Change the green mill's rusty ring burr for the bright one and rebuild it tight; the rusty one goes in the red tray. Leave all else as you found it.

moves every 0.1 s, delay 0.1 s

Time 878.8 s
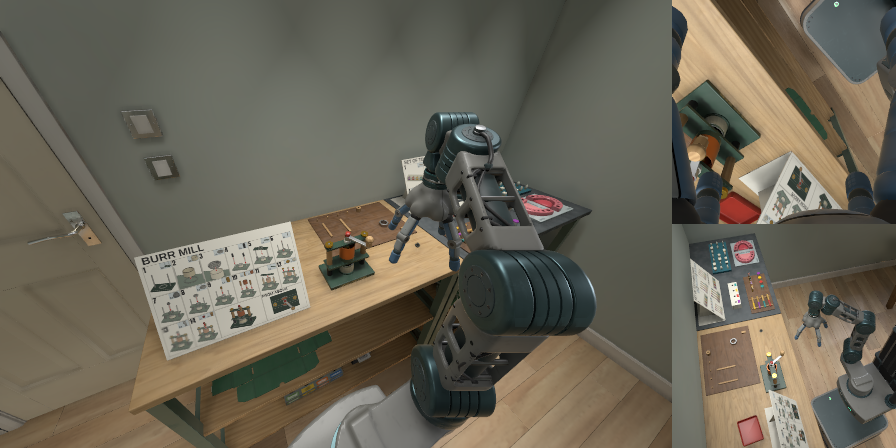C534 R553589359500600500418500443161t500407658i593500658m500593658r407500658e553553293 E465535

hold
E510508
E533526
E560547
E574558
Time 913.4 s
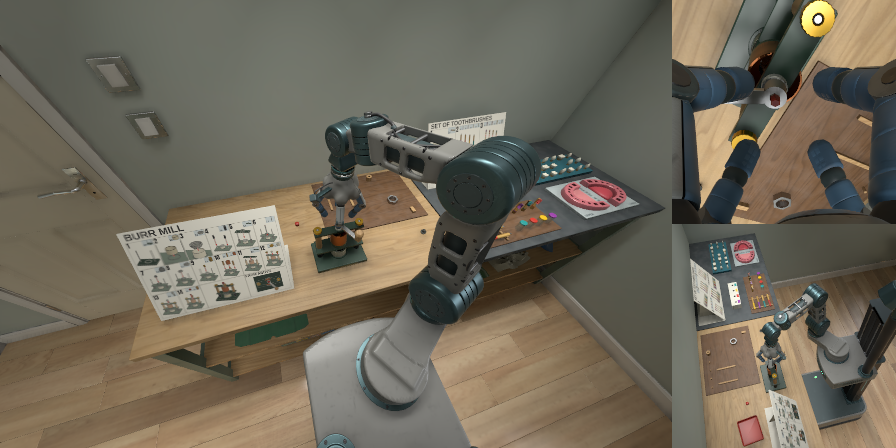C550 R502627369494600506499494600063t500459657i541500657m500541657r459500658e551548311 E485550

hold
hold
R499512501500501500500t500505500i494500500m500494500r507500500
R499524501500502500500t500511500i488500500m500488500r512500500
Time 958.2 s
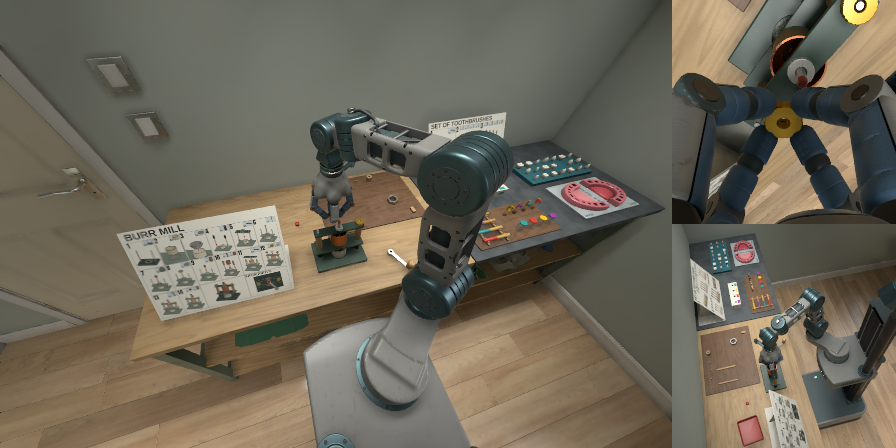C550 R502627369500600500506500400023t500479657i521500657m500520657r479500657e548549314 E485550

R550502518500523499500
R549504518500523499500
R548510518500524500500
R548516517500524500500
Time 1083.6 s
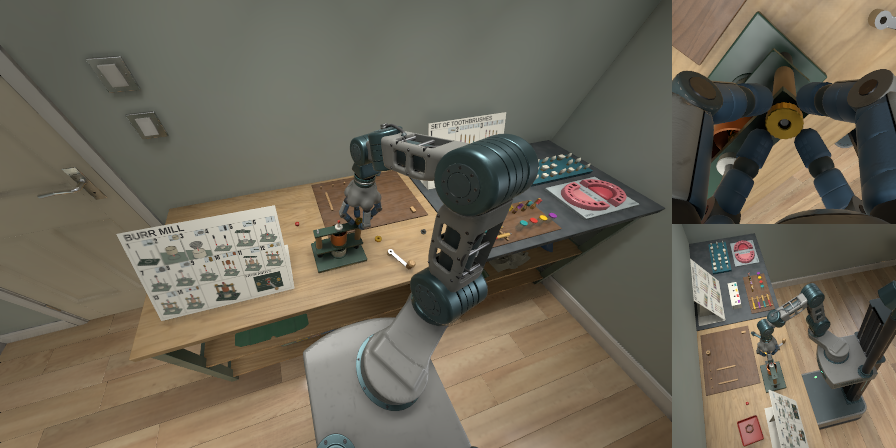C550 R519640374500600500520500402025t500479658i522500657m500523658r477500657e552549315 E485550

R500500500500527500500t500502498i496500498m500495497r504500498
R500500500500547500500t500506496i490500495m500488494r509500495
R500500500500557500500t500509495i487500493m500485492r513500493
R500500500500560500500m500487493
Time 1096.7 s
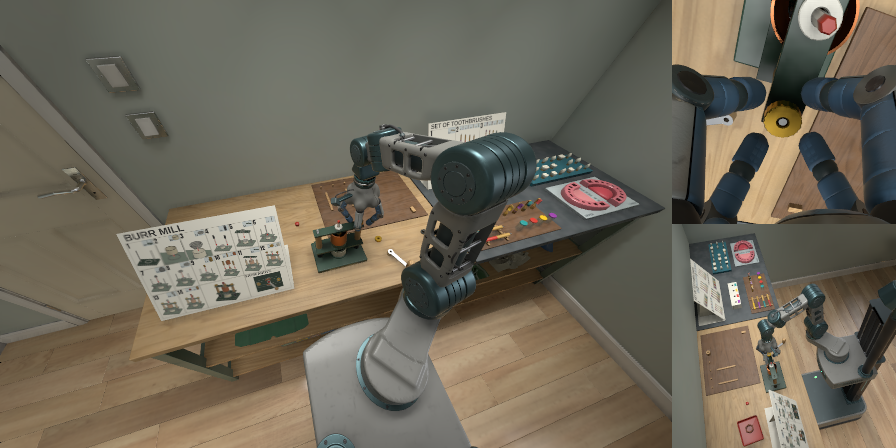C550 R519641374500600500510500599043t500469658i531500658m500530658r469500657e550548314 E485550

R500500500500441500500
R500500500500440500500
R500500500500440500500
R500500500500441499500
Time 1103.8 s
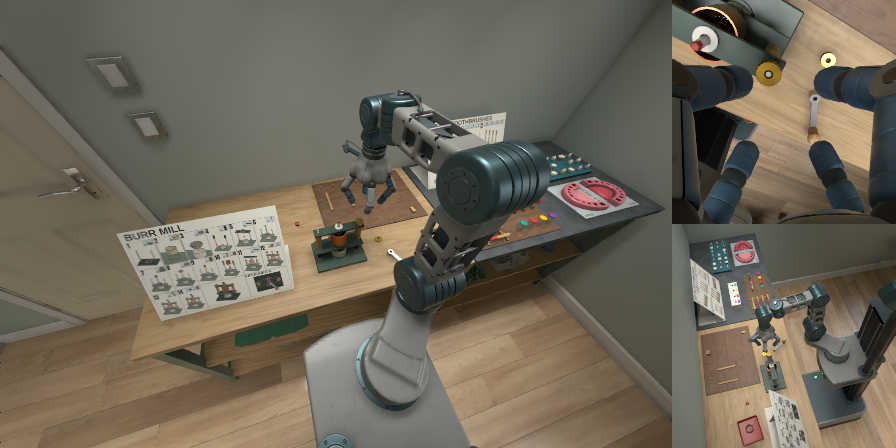C550 R525618376500600500600500508066t500457658i542500657m500542657r458500657e550547308 E485550

R536520516500444500500e514503512
R529532514501444500500e513504513
R521540510501444500500e509504513
R514544507500444500500e506505514
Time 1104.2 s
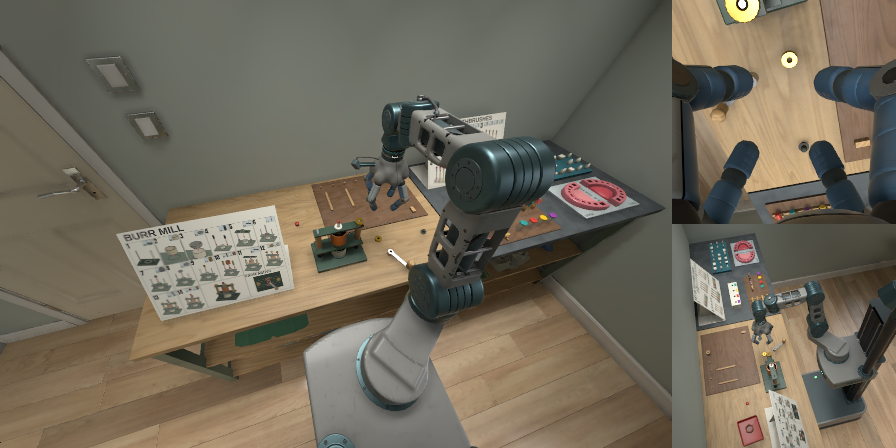C550 R539630383500600500553500585066t500457658i542500657m500543657r458500657e555549315 E485550

R509546504501444500500
R506546502501444500500
R503546501501444500500
R501547501501445500500
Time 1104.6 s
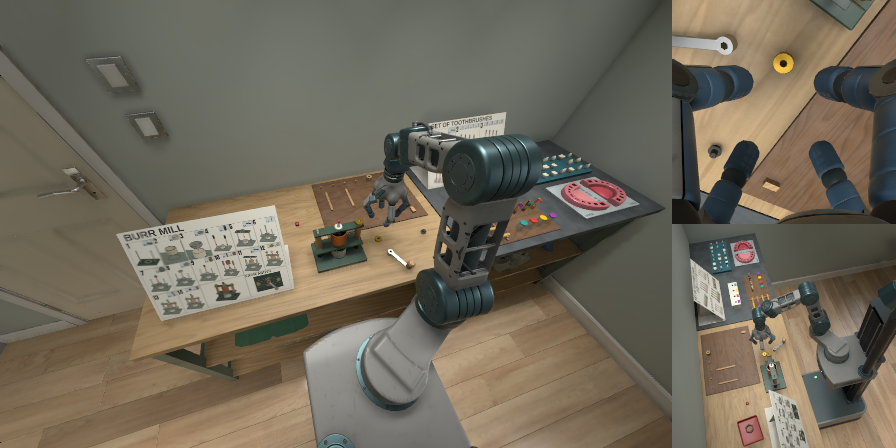C550 R542649384500600500474500597066t500457658i542500657m500543657r458500657e556552322 E485550

R500546500501446500500
R500540499501451500500
R500532500500461500500
R500520500500475500500
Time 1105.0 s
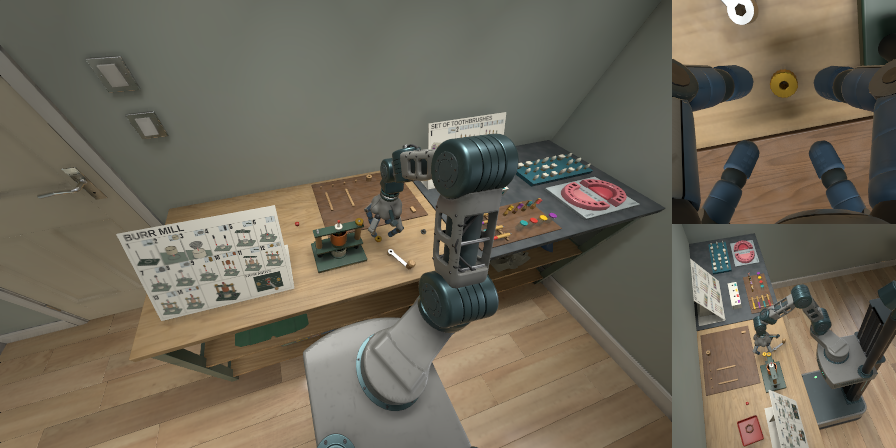C550 R543666385500600500418500557066t500457658i542500657m500543657r458500657e555556330 E485550

R500509500501489500500
hold
hold
hold
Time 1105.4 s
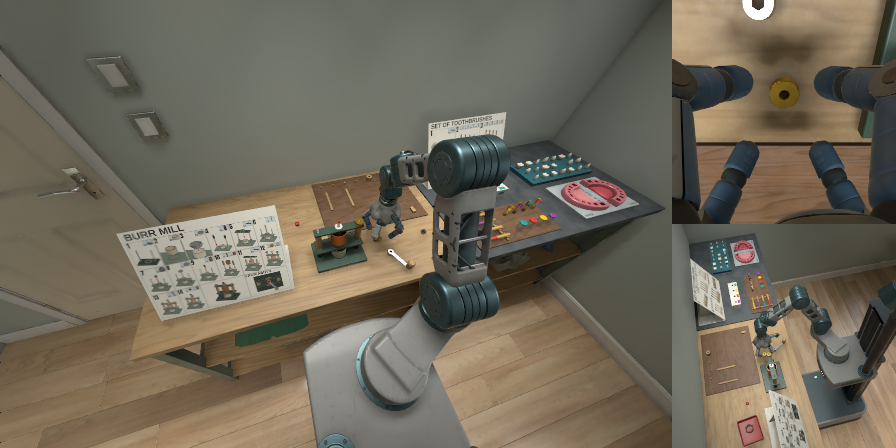C550 R543669385500600500413500549066t500457658i542500657m500543657r458500657e555557331 E485550

R500512500t500512500i488500500m500488500r512500500
R500524500
R500528500t500502499i497500499m500497499r502500499
R500523500t500505498i491500497m500491497r509500497
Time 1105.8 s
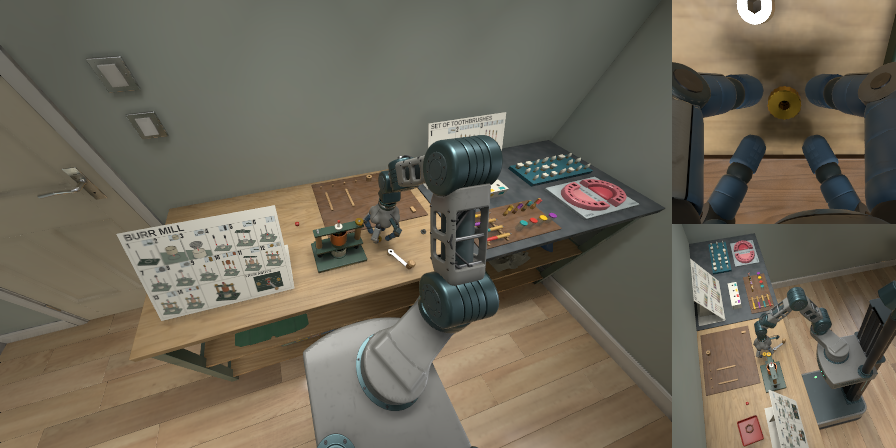C550 R543675384500600500413500549047t500467658i533500658m500533658r467500657e554559334 E485550

R500513499t500503499i496500499m500496499r504500499
Rt500508498i490500497m500489497r511500497
Rt500510497i486500495m500486495r514500495
Rt500510497i486500495m500486495r514500495
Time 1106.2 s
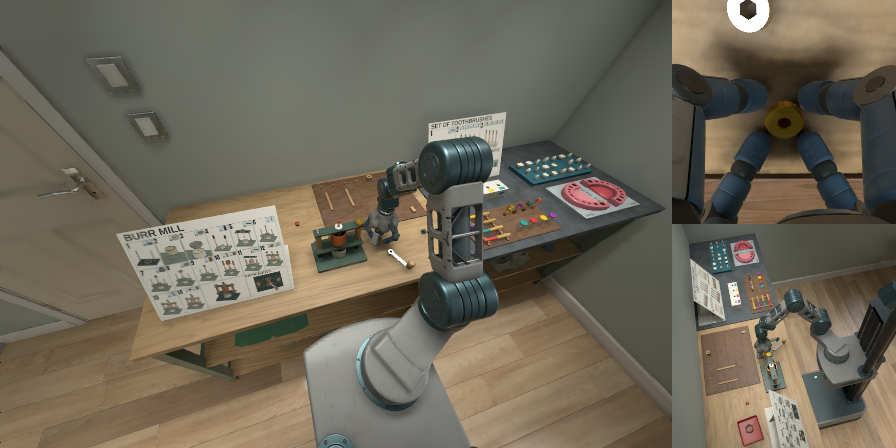C550 R543680384500600500413500549034t500472655i526500655m500526655r474500655e553561337 E485550

Rt500496502i505500503m500505503r495500503
Rt500496502i501500501m500502501r499500501
Rt500502500i494500498m500494498r506500498
Rt500509496i486500494m500487494r513500494
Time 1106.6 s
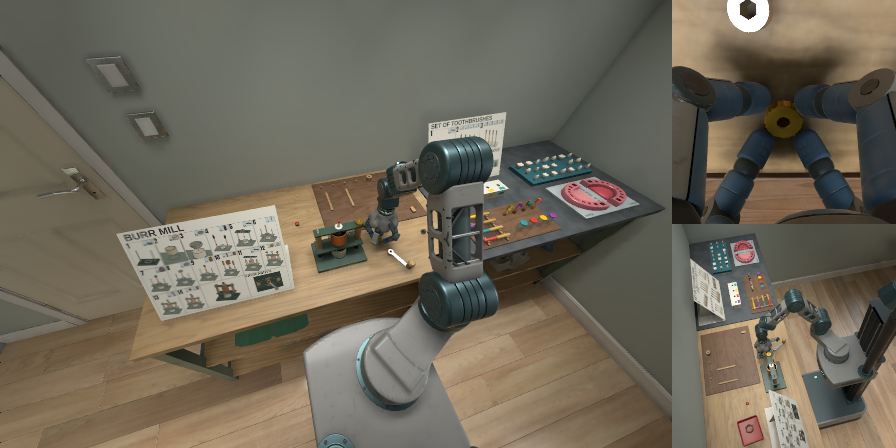C550 R543680384500600500413500549029t500474656i522500655m500522654r478500654e553561337 E485550

Rt500508497i488500495r512500495
Rt500506498i488500495m500489496r512500495
hold
Rt500505498
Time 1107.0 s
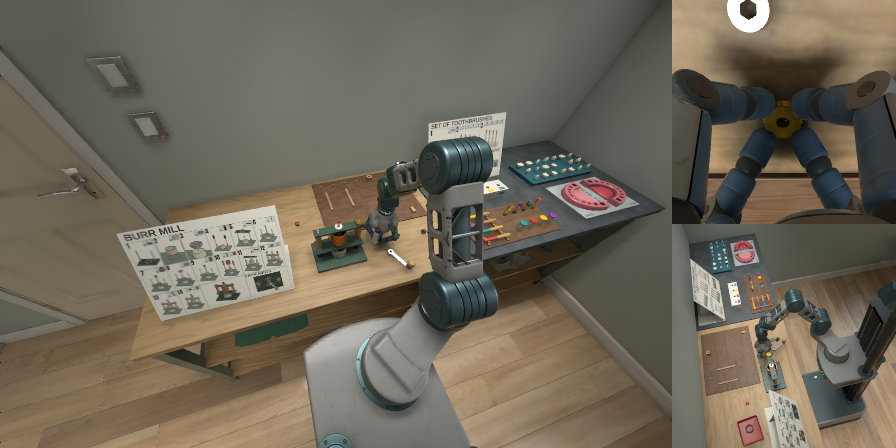C550 R543680384500600500413500549023t500478655i521500655m500520654r479500654e553561337 E485550

Rm500489495
hold
hold
R500489500500498500500
R500477500500493500500
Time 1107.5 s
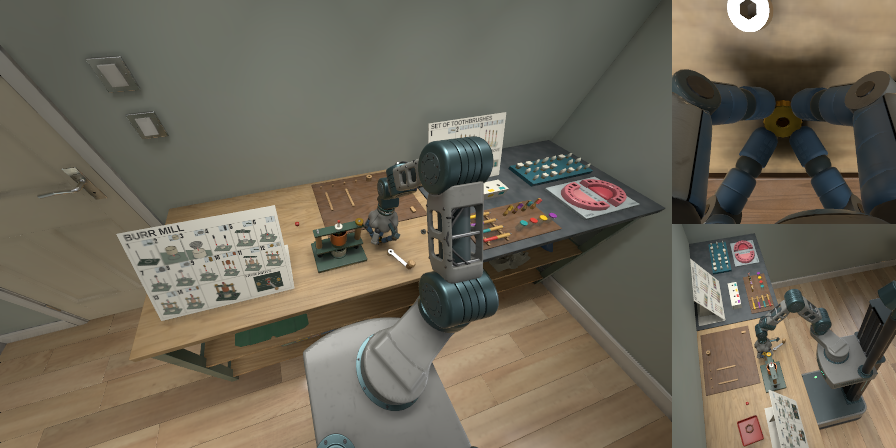C550 R543678384500600500412500548023t500478655i521500655m500520655r479500655e554560336 E485550

R500465500500481500500e507489479
R500456500500469500500e508488475
R499450499500462500500e507487474
R496448499499460500500e505487476
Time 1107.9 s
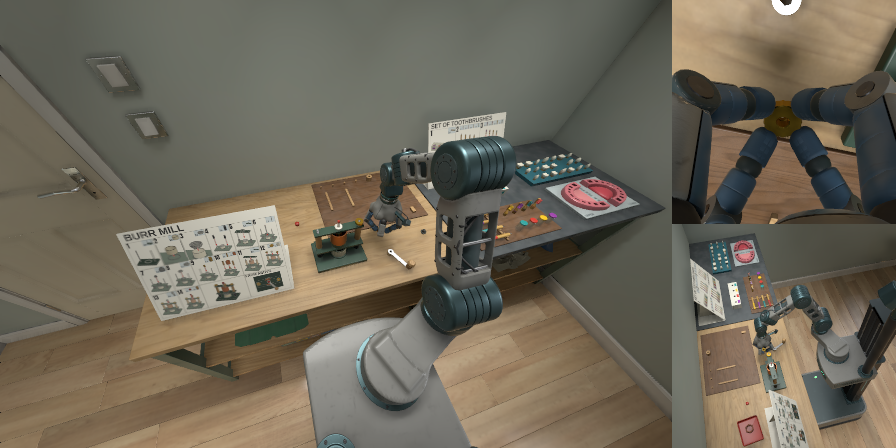C550 R542661384500600501401499511023t500478655i521500655m500520655r479500655e556555326 E485550

R491448497499459499500e502489478
R486449495500459499500
R477454492500459500500m500489494
R469460489499459500500
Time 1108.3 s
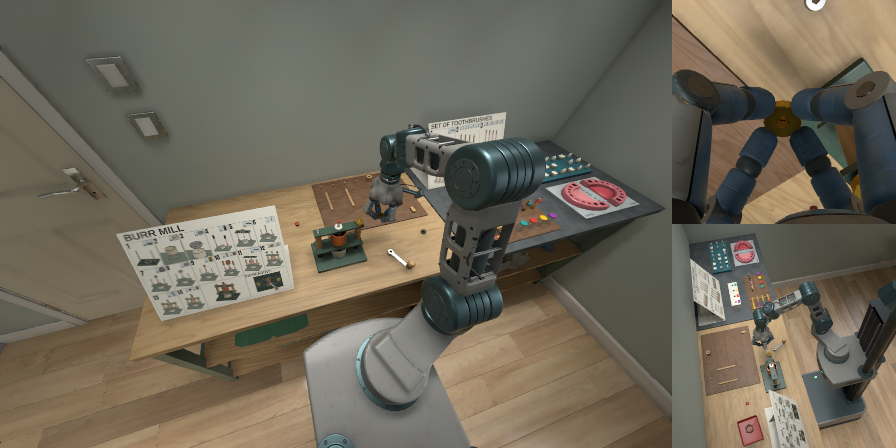C550 R537640382500600501412500453023t500478655i521500655m500520655r479500655e557551317 E485550

R461468487499458500500
R455476484499458500500
R451485483500459500500
R450492482500460500500
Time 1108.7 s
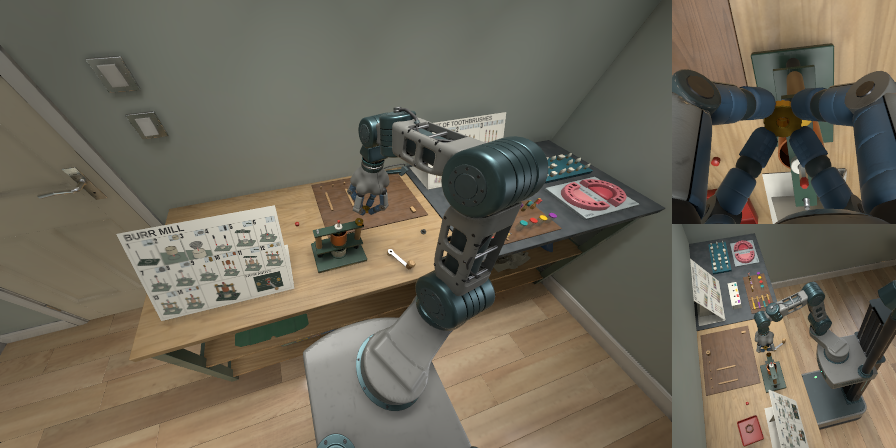C550 R519629376500600501455500411023t500478655i521500655m500520654r479500655e553549314 E485550

R450497482500459500500t500504498i488501494
R450499482499459500500
R450500482499460500500r512501495
R452500483500462500500r512501495
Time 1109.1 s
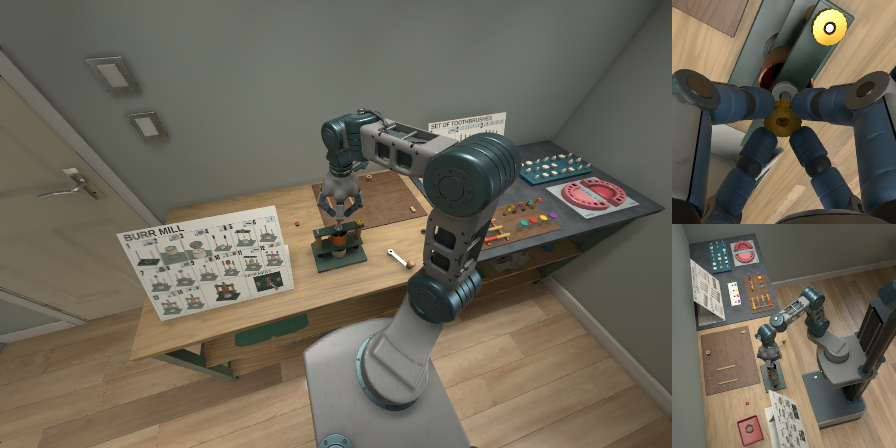C550 R497628368500600500513500401023t500478655i521500655m500520654r479500655e545549316 E485550

R461500486500469500500r512501495
R472500490500477501500i488501494r512501494
R485500494500487501500i488501494r512501494
R495500498i488501494r512501494
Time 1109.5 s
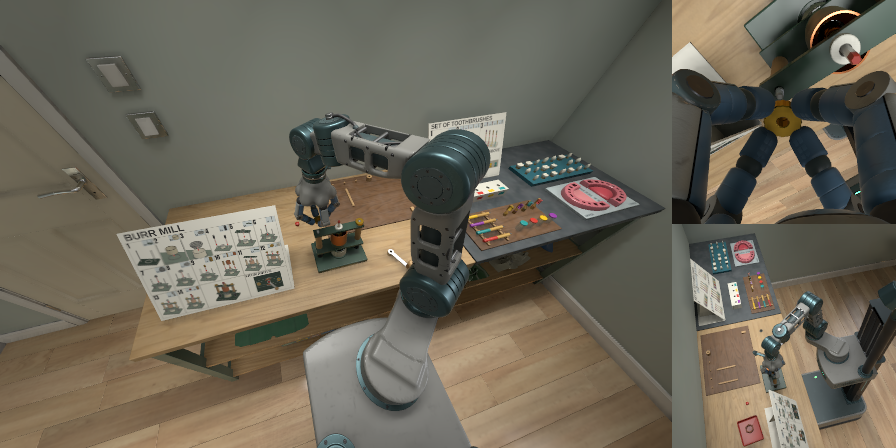C550 R485628363500600500547500412023t500478655i521500655m500520654r479500655e539550317 E485550

Ri488501494r512501494
Ri488501494r512501494
Ri488501494r512501494
Ri488501494r512501494
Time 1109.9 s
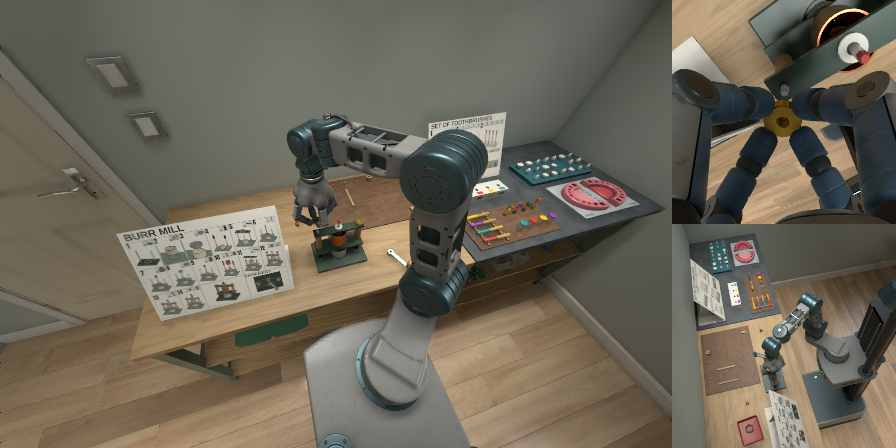C550 R485628363500600500547500412023t500478655i521500655m500520654r479500655e539550318 E485550

R500505499500498500500i488501494r512501494
R501515499500494500500t500504499r512501494
R501520499500492500500r512501494
R501518499500493500500r512501494
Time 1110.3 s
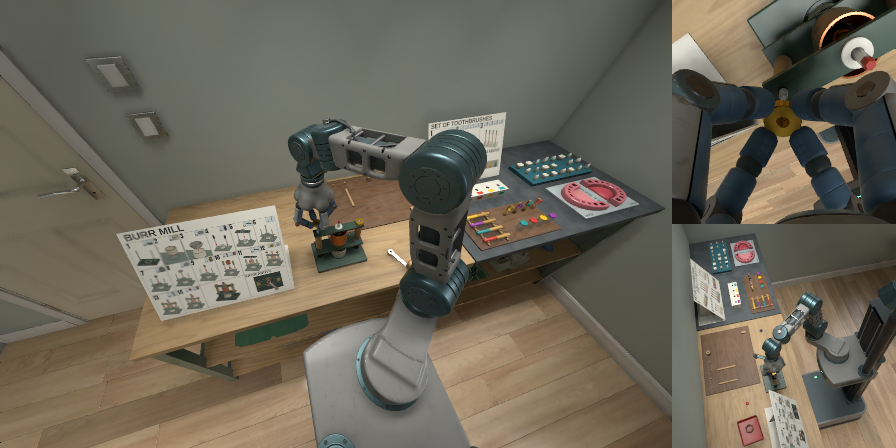C550 R485632363500600500552500414023t500478655i521500655m500519654r479500655e538550318 E485550

R500514499500495500500i488501494r512501494
R500511500i488501494r512501494
R500508500r512501494
R500507500r512501494
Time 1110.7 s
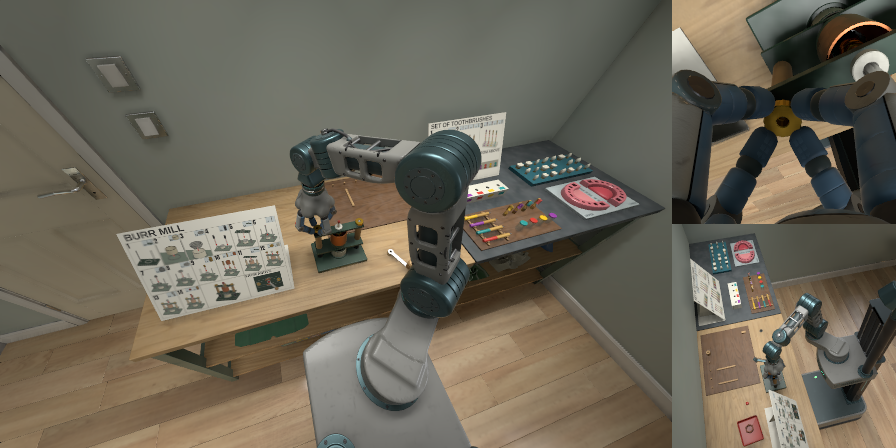C550 R485638363500600500557500418023t500478655i521500655m500519654r479500655e537551319 E485550

R500505500r512501494
Rr512501494
Ri488501494r512501494
Ri488501494r512501494
Ri488501494r512501494
Ri489501495m500490495r511501494
R500501500500501500500t500503499i490501495r511501495
R500501500500503500500i490501495m500491496r510501495
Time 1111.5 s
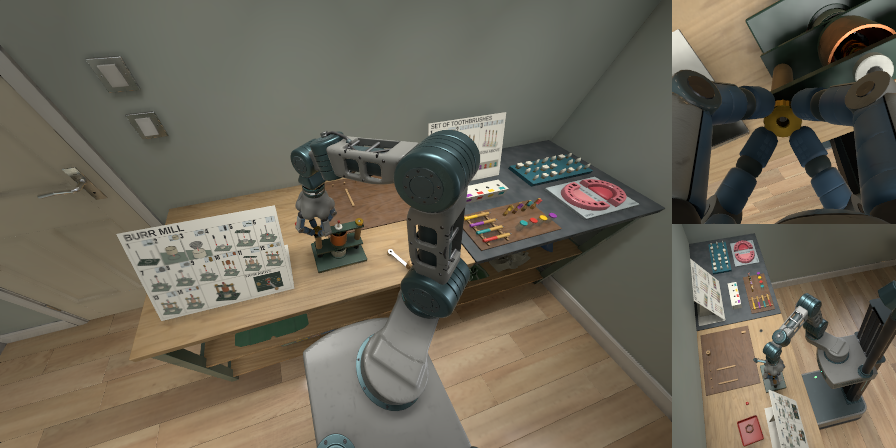C550 R485639363500600500557500418023t500478655i521500655m500519654r479500655e537551319 E485550

R500501500500504500500i490501496
R500501500500517500500i490501496r510501496
R500501500500538500500i491501496r510501496
R500501500500554500500i491501496m500492496r509501496e501503500
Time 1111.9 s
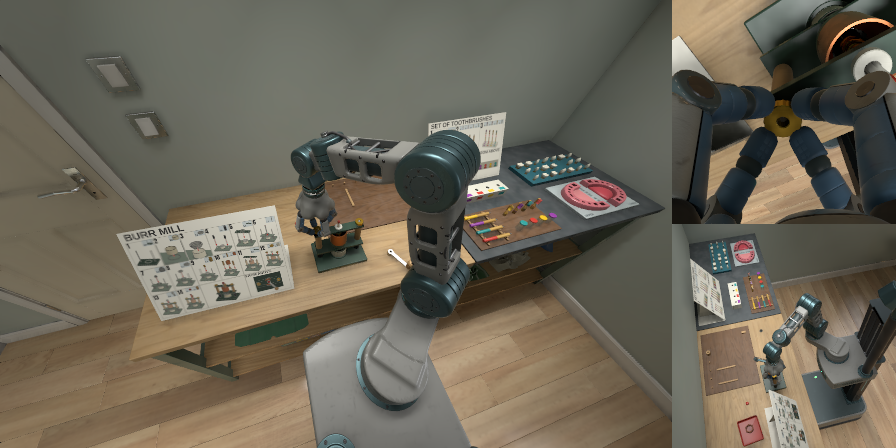C550 R485639363500600500540500409023t500477655i521500655m500520654r479500655e537551319 E485550

R500501500499560500500i491501496r510501495
R501501500499561500500i491501495r510501495
R501501500499560500500i491501496r510501495
R501501500500560500500t500502499i491501496r510501495
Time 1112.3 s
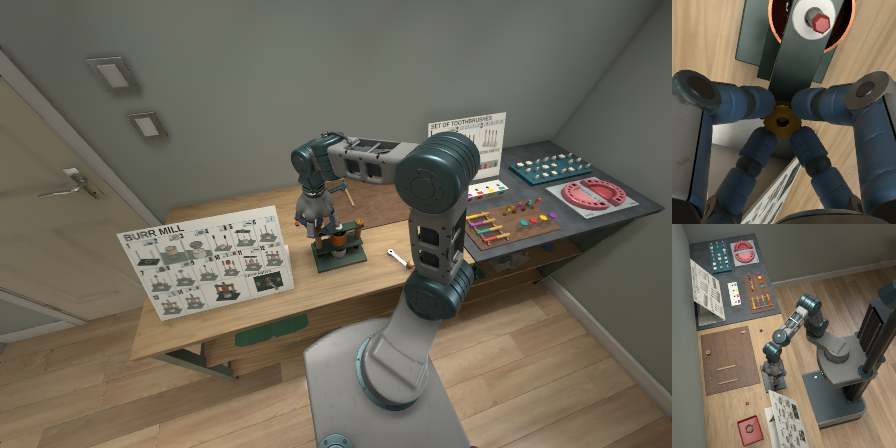C550 R485640363500600500458500409023t500478655i521500655m500520654r479500655e538551319 E485550

R501501500500560500500i491501496r510501495
R501501500499560499500i491501496r510501495
R501501499499560499500i491501496r510501495
R501501499499560500500i491501496r510501495
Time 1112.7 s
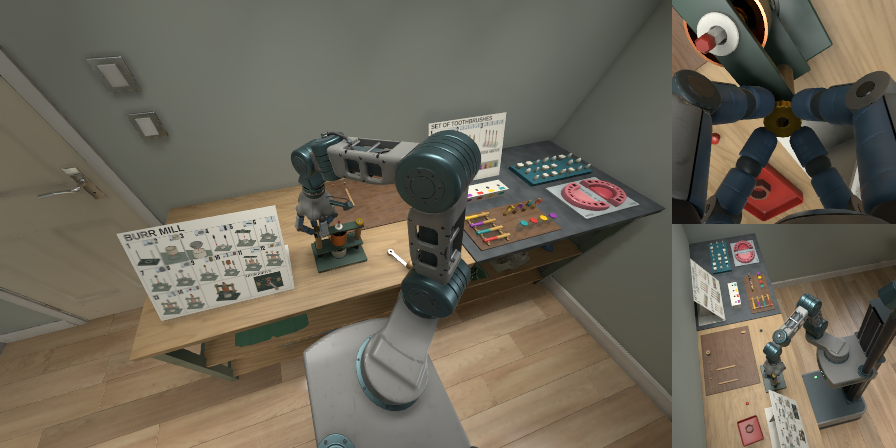C550 R485640363500600500403500474024t500477655i521500655m500520654r479500655e537551319 E485550

R502501499500560500500i492501496r510501495
R502500499500560500500i492501496r510501495e501502500
R502500499499560500500i492501496r510501495
R502500499499560500500i491501496r510501495
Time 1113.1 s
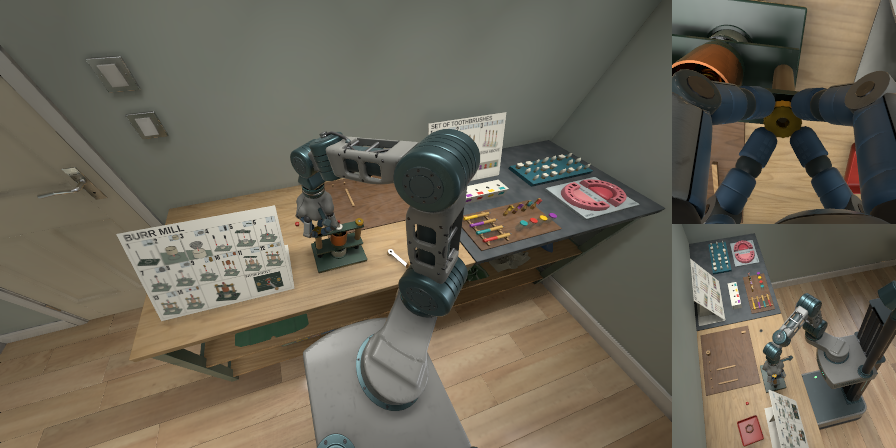C550 R485640363500600501418499558024t500478655i521500655m500520654r479500655e537551319 E485550

R501501498499560500500i491501496m500490495r510501495
R501500498500559500500i491501496r509501496
R501500498500559500500i491501496m500491496r510501496
R501500498499560500500i491501496r509501496
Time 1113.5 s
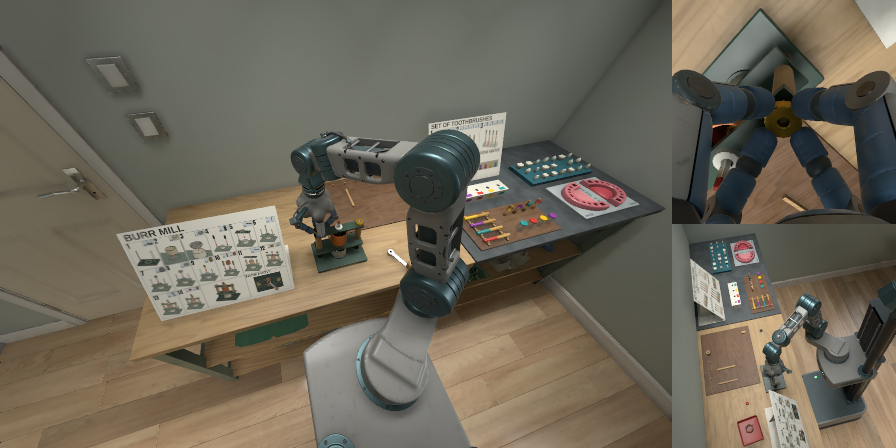C550 R485640363500600501491499600024t500478655i521500655m500520654r479500654e537551319 E485550

R501500498499560500500i491501496r509501496
R501500498500559500500i491501496r509501496
R500500498500559500500i490501496r509501496e501502500
R500500498500560500500i490501496r509501496
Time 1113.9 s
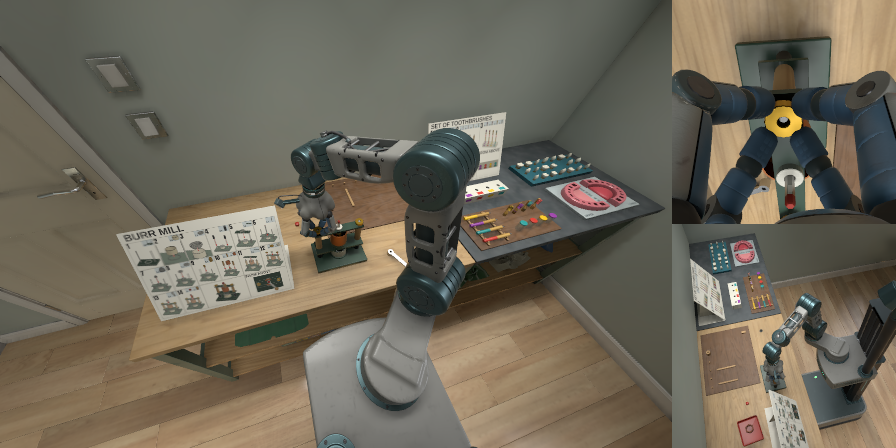C550 R485640363500600500571500571024t500478655i521500655m500520654r479500655e537551319 E485550

R500500498500560500500i491501496r509501496
R500500499500560500500i490501495r509501496
R500500499500559500500i490501495r509501496
R500500499500546500500i490501496r509501496
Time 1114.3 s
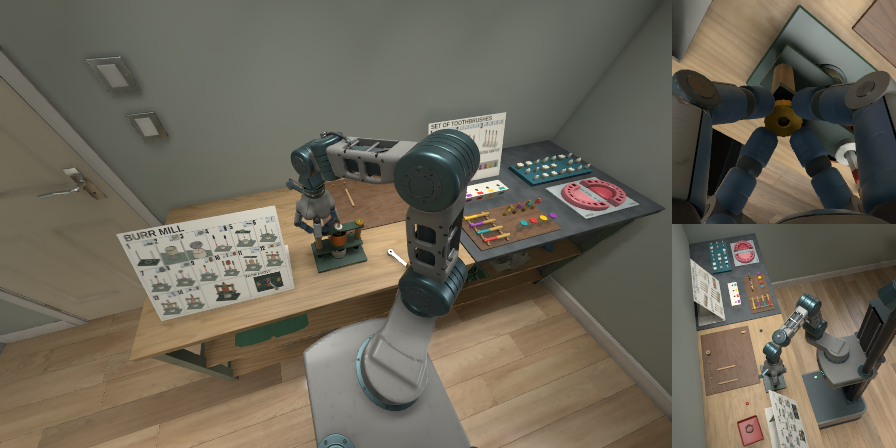C550 R485640363500600500600500491024t500477655i521500655m500520654r479500655e537550319 E485550

R500500499500523500500i490501496r509501496
R500500499500507500500i490501496r509501496
Ri490501495r509501496
Ri490501495r509501496
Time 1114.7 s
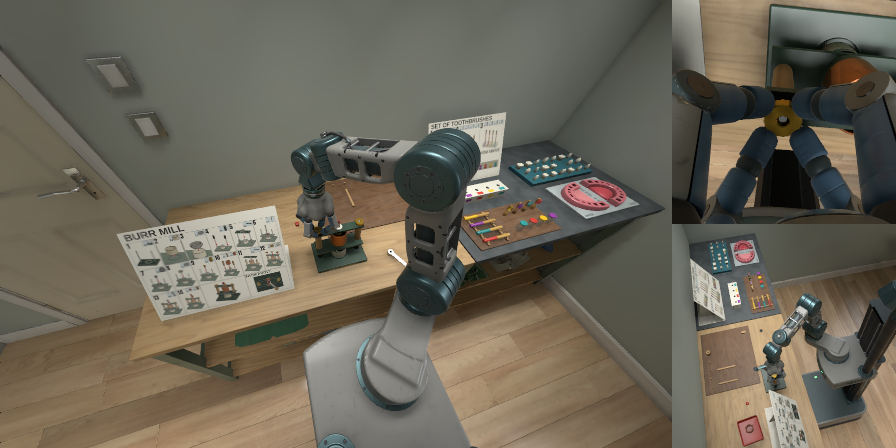C550 R485640363500600500591500460024t500477655i521500655m500520654r479500655e537550319 E485550

R500500499500499500500t500501500i495501498m500496498r505501498
R500500499500498500500t500499500i500500501m500499500r501500500
R500500499500497500500t500498500i502500500m500502500r498500500
R500500500499495500500t500497500i503500500m500503500r497500500
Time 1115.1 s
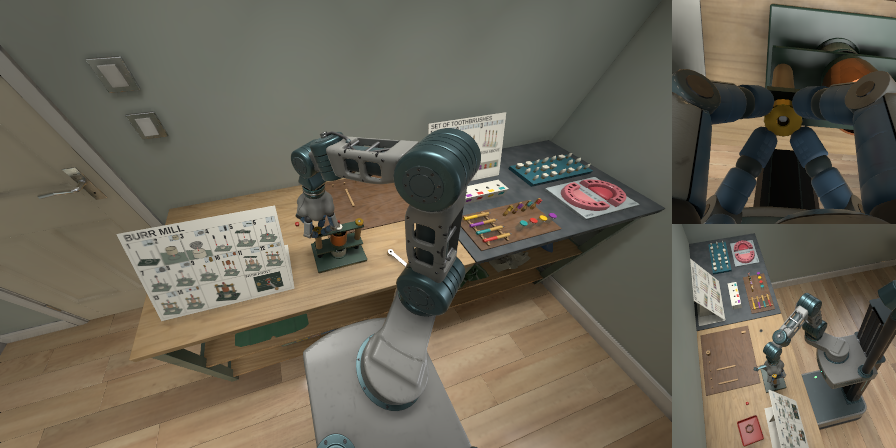C550 R485640363500600501592500462026t500476656i523500656m500521655r478500655e537550319 E485550

R500500500499483500500
R499500500500462500500t500499500
R499500500501446500500t500499501i503500501m500504501r497500501
R500500501500441500500t500498501i503500501m500504502r496500501
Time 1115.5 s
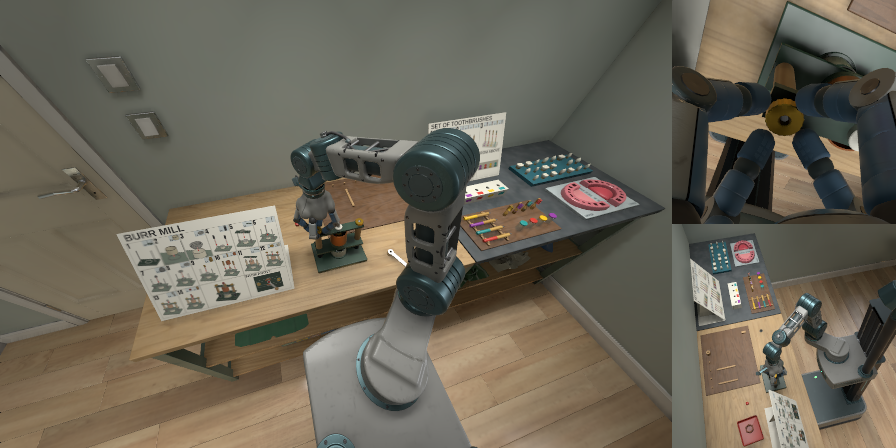C550 R485640363500600500600500509031t500474656i525500656m500524655r476500655e536550319 E485550

R500500501500441500500t500498501i503500501m500504502
R500500501500441500500t500498501i503500501m500504502r496500502
R500500500500440500500t500498501i503500501
R500500500500440500500m500503501r497500501e501504501
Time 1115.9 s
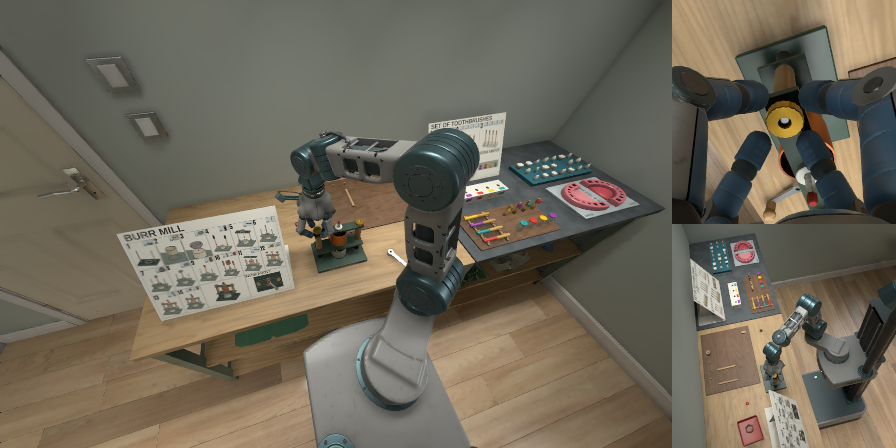C550 R485640363500600500557500582038t500471657i529500657m500528657r471500657e536550319 E485550

R500500501500441500500t500499500
R500500500500441500500t500499500
R499500500500440500500
R500500500500440500500
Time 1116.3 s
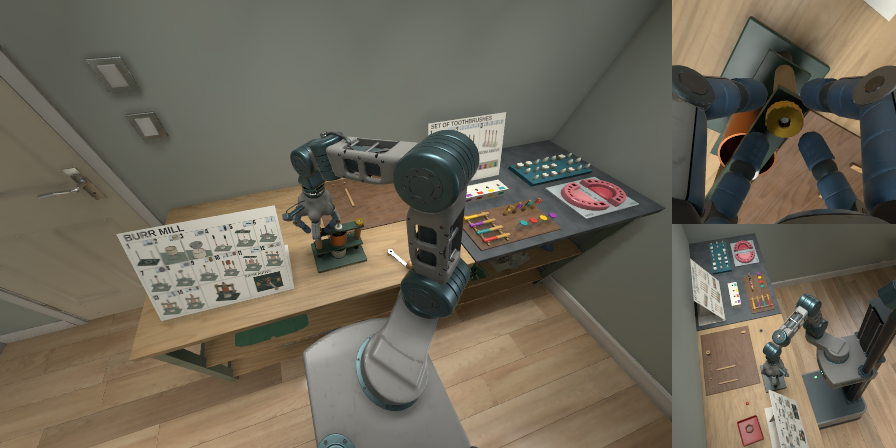C550 R485640363500600500473500596041t500470657i530500657m500530657r470500657e537551319 E485550

R501500500500441500500
R500500500500441500500
R499500500500441500500
R500500500500441500500
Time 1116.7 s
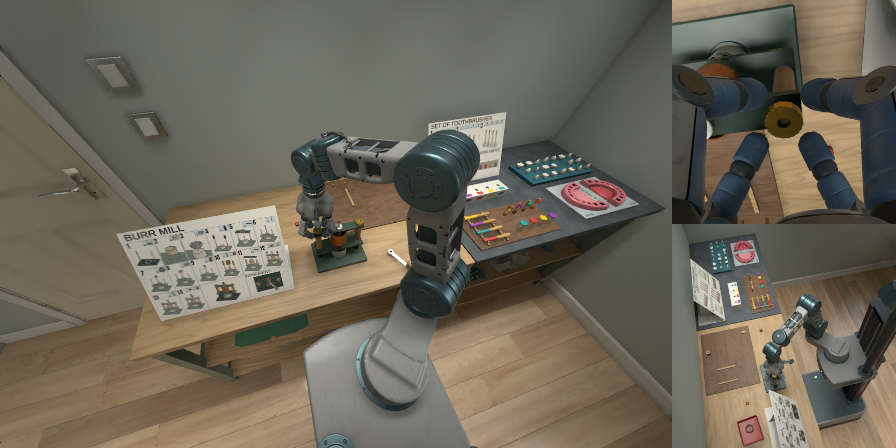C550 R485640363499600500414500551041t500470657i530500657m500530657r470500657e537551319 E485550

R500500500500440500500
R500500500500440500500
R500500500501440500500
R500500500501441500500
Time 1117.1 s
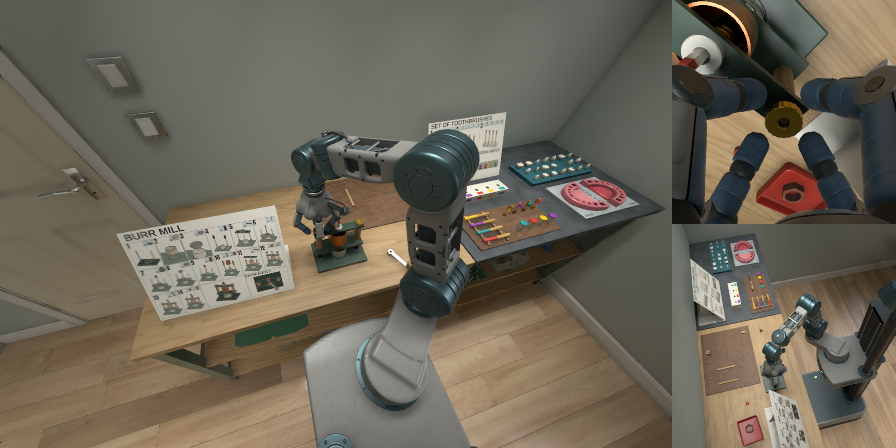C550 R485640363499600500410499457041t500470657i530500657m500530657r470500657e537551319 E485550

R500500499501441500500
R499500500500441500500e501503500
R500500500500440500500
R501500500500440500500
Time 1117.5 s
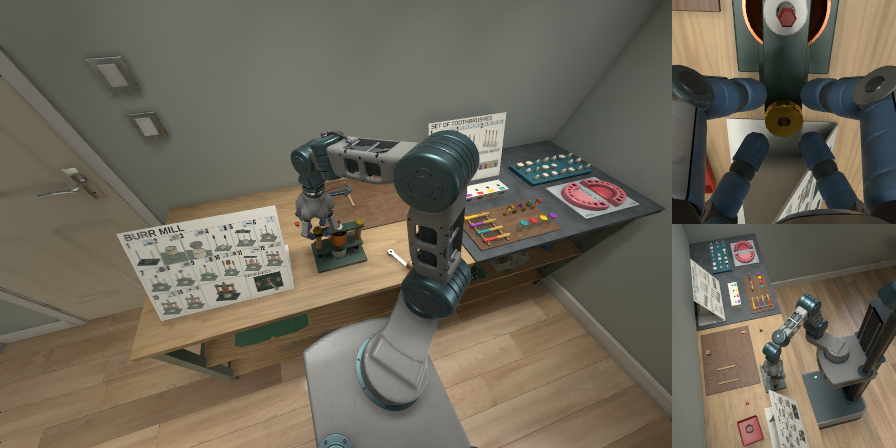C550 R485640363500600500475500403041t500470657i530500657m500530657r470500657e537552320 E485550

R500500500501441500500
R500500500501441500500
R500499500500454500500
R500499500500477500500
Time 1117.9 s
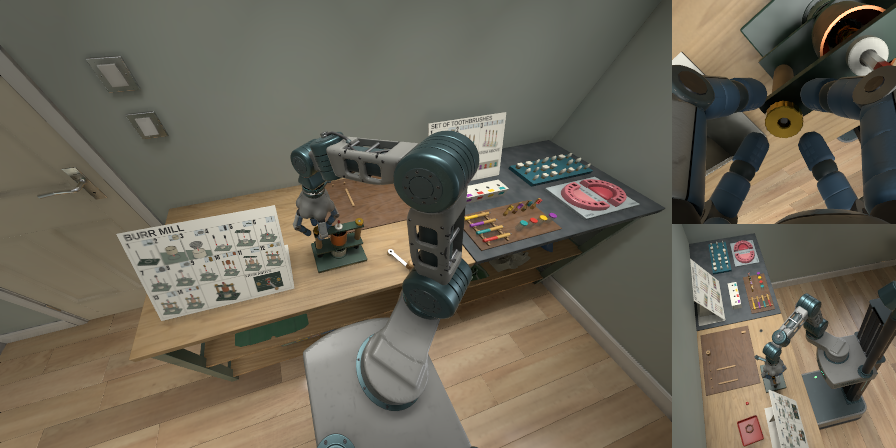C550 R485640363500600500552500415041t500470657i530500657m500530657r470500657e537551320 E485550

R500500500
hold
R500500500500500500500
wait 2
R500500500500501500500t500512500i488500500m500488500r511500500
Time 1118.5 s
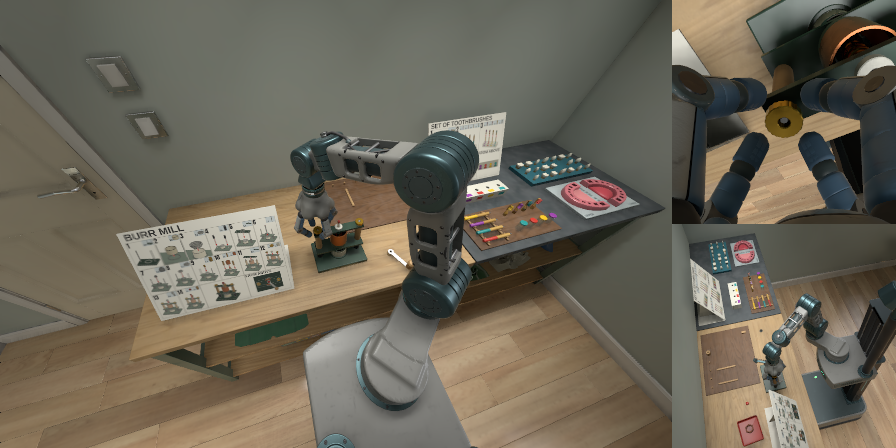C550 R485640363500600500557500418041t500470657i530500657m500530658r470500657e537551319 E485550

R500500500500502500500
R500500500500504500500t500511500i489500500m500489500r512500500
R500500500500508500500t500502499i496500498m500496498r503500499
R500500500500527500500t500505496i491500494m500491494r507500495
